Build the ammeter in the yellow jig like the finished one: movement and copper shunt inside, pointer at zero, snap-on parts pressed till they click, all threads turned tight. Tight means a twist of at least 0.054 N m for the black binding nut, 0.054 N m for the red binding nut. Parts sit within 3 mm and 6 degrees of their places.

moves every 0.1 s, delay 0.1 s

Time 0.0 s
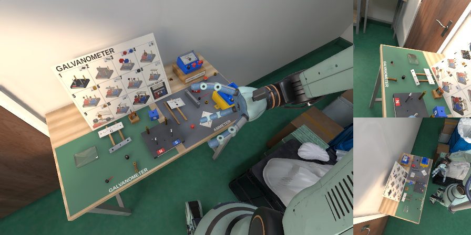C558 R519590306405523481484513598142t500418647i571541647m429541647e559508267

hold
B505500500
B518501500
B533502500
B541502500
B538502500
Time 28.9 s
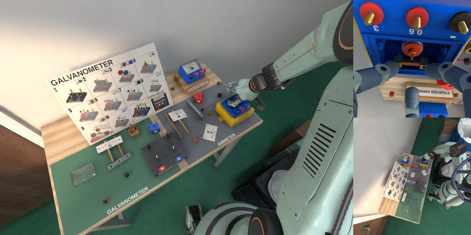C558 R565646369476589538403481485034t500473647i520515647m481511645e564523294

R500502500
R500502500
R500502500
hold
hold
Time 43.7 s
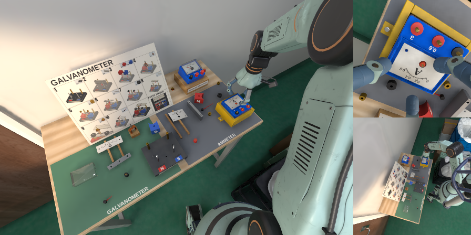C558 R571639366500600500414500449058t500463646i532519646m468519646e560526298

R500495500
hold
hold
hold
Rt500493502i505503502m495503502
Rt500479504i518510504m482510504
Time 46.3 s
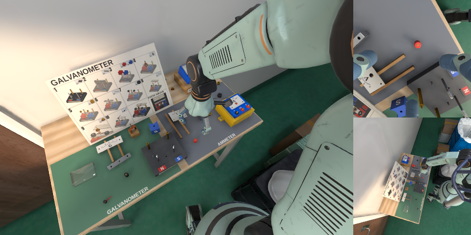C558 R518633326503600496445498416077t500447647i537521645m462522645e543511272

R449509462498483501500t500510497i490494490m511494489
R450511463498483501500t500512493i490494494m510494493
R450511463499482501500t500512490i491495498m509495496
R450512462499482501500t500512489i495497499m508495499
R450513461499483501500t500511492i495497499m505497499
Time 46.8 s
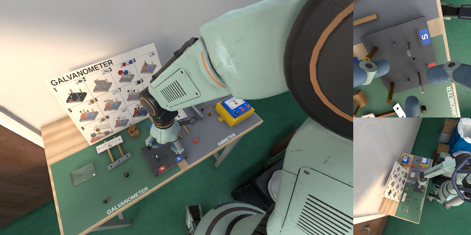C558 R491638305504600496475497403043t500464639i522513633m477513633e533511269

R450514462500484501500t500508496i496498500m505497500
R450514463500484502500t500506499
R450515463500485503500t500505500
R451516463500486503500t500505500
R451518463501487503500t500503499i499499499m501499499
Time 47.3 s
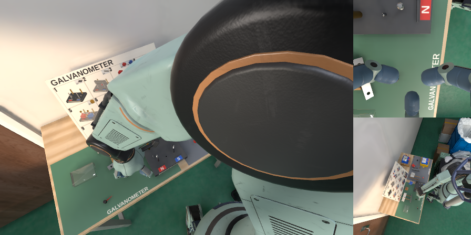C558 R461646283503600498507498400026t500476633i517510633m483510633e512518266

R451520463501488503500t500504498i496498497m504498497
R453522464500489503500t500501499i499499499m501499499
R457524468500491503500t500502499i497498498m503498498
R465526474500493502500t500501501i502501501m498501501
R475525482500495501500t500501500i499499500m501500500
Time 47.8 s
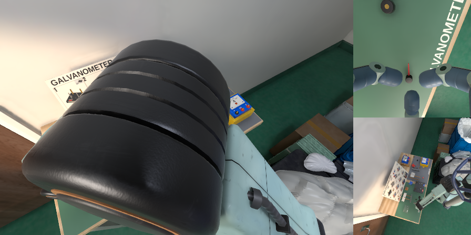C558 R440656267500600500525500403021t500479631i515508631m485508631e496526261

R487515491t500501501i502501502m498502502
hold
hold
R500501501
R500502501
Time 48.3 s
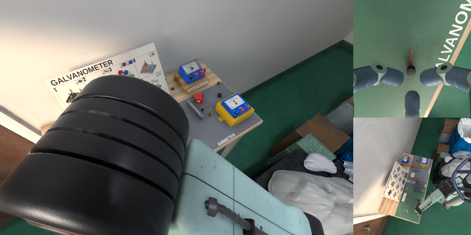C558 R435662263500600500528500404022t500480632i516509633m484510633e489532259

R500508501500501500500
R501514502500502500500
R500515502500502500500
R500512501
R500507500
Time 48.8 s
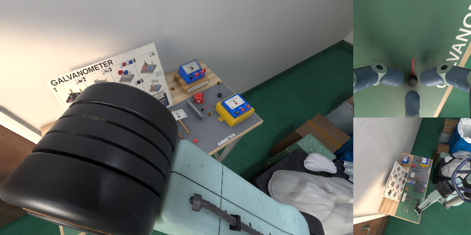C558 R435668264500600500525500403023t500480632i517509633m484510633e486535260

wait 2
R500501500
R500502500t500505500i496498500m504497500
hold
Rt500505500i496498500
Rt500504500i496498500m504498500
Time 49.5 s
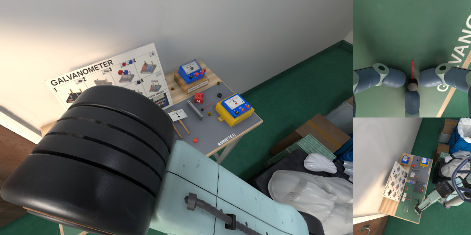C558 R435668264500600500525500403017t500484632i514508632m486508632e485536260

Rt500503500i496498500m504498500
Rt500503500
Rt500499500i499500500m501500500
Rt500501499i497499498m502499498
Rt500502498i496498497m504498497
R501500500
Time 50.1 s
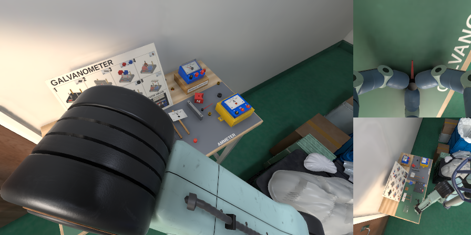C558 R435668264500600500525500403010t500487632i511506632m489506632e485536260

R501498500
R500495500
R500492500
R500490500
R500490500
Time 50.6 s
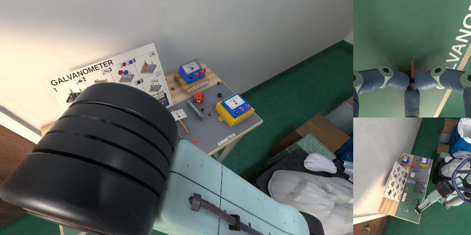C558 R435666264500600500525500403009t500488632i511506632m490506632e487535260

R499494500
hold
R500500499
hold
R501498501500501500500
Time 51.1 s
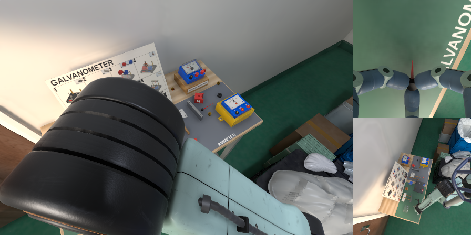C558 R435664264500600500525500403009t500488632i511506632m490506632e488533259

R505486504500505501500
R511474509500512502500
R524469518500522502500
R536471527499531500500
R542476532499537498500
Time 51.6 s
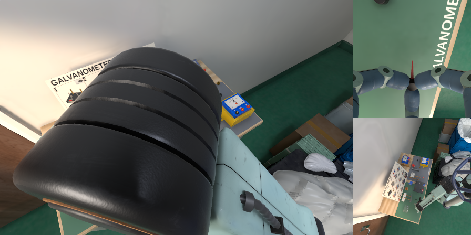C558 R441655268497600500507501400009t500488632i511506632m490506632e497525261

R546481535498541497500
R548485536498542497500
R548488536499542497500
R549490537499544496500
R550492537499545496500
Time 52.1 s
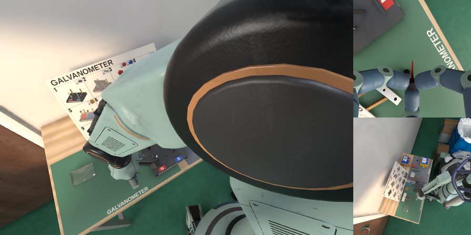C558 R465645286500600498437498422009t500488632i511506632m490506632e517516266

R549494537500546496500
R549495537500547496500
R550496538500547496500
R550497537500547496500
R550498538501548497500
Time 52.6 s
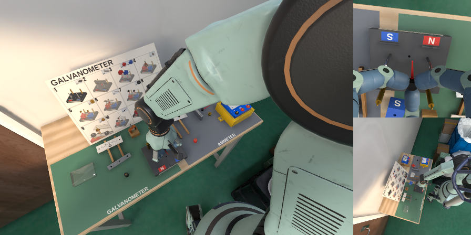C558 R495641308502600495400503505009t500488632i511506632m490506632e533512272

R550499538501548497500
R550500538501547496500
R550500538501546496500
R550501538502546497500
R550502538502545497500
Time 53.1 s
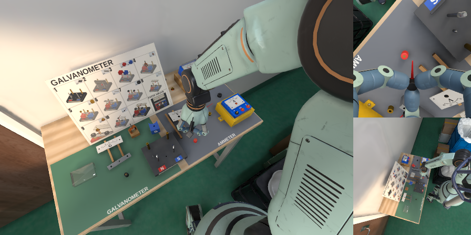C558 R522640328502600494441506581009t500488632i511506632m490506632e542514279

R551502538502544498500
R551503538502544498500i497497498m503497498
R550504537503542498500
R550505538503542498500
R548506536503540498500
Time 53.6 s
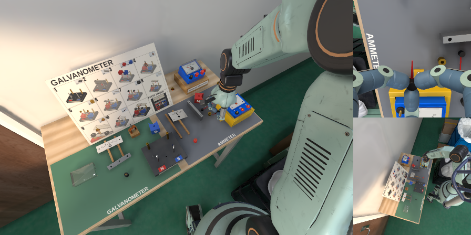C558 R549641347500600496519504598008t500488632i511505631m489505632e552519289

R546508534502537499500
R539510529502530499500
R530510522502523499500
R516506512501512499500
R505503504
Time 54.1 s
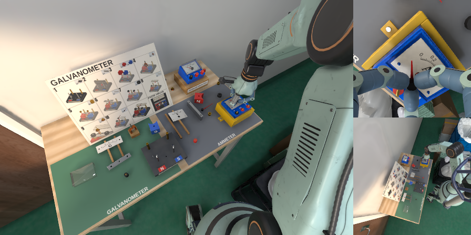C558 R570645362499600499568501573008t500488632i511505631m489505632e559527298

hold
R499500500501500500500
hold
hold
R499505501
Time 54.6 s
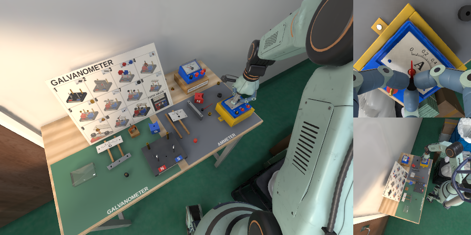C558 R570646363500600500569500572008t500488632i511505631m489505632e559527299

R498509501500501500500
R498509501
R499507500
hold
hold
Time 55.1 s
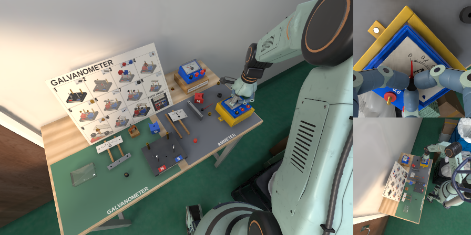C558 R569649363500600500570500571008t500488631i511505631m489505631e559528300

hold
hold
R500501500
hold
R499501500
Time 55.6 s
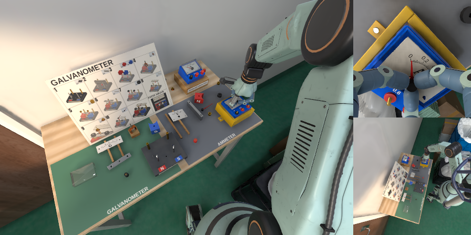C558 R569649363500600500570500571008t500488631i511505631m489505631e559528300

hold
R500501499
hold
R501501499
hold
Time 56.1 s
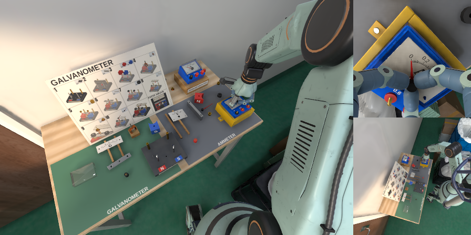C558 R569649363500600500570500571008t500488631i511505631m490505631e559528300

R501501500
Rt500503499i496499499m503499499
R500501501
hold
R499501501
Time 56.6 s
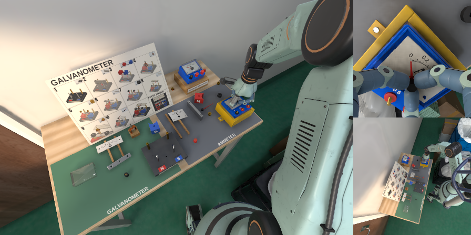C558 R569649363500600500570500571008t500488631i511505632m490505631e560528301

hold
R499501500
R499501499
R500500499
hold
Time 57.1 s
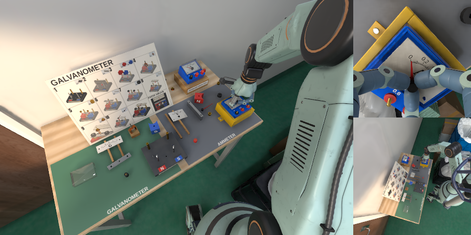C558 R569649363500600500570500571008t500488631i511506632m489506632e559528301

R501501500
Rt500502499i496498497
hold
hold
hold
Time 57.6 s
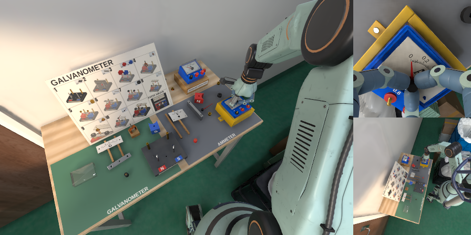C558 R569649363500600500570500571008t500488631i510505632m489506632e560528300

R500501501
R499501501
R498500500
hold
R500501499
